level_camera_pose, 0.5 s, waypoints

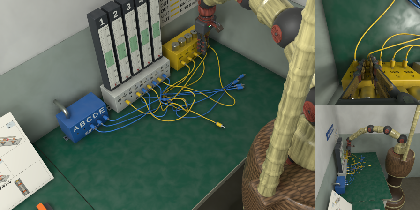R 147 1128 1374, -3 100 5, -70 1 -71, 12. Base. Camera 1186, -5 74 67, 100 6 0
R537782594497600505430501429012 B500500500

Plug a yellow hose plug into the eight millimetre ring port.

R537782593497600505430501429027
